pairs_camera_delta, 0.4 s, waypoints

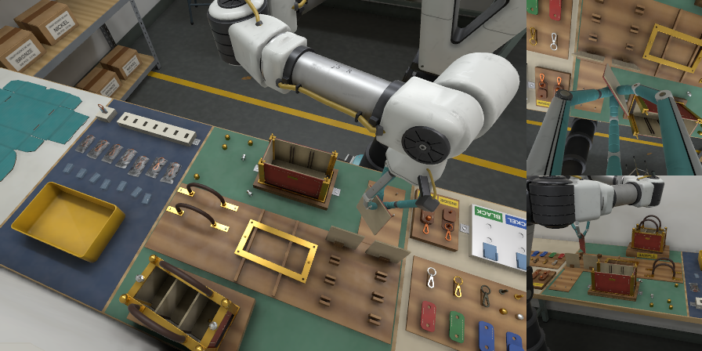R 237 57 579, 0 51 86, -80 -52 31, 1, tips 0 -5 199, 8 5 200, -4 2 199. Base. Camera 740, -4 -52 -86

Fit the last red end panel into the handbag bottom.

position x=-48 y=-105 z=+47 rotation rx=+0.7 ry=+14.7 rz=+27.4 grip=+2 thumb thumb_x=+0 thumb_y=+10 thumb_z=-4 index index_x=-15 index_y=-9 index_z=-6 middle middle_x=+14 middle_y=-7 middle_z=-7 | base forward=+0 left=+0 turn_left=+0.0
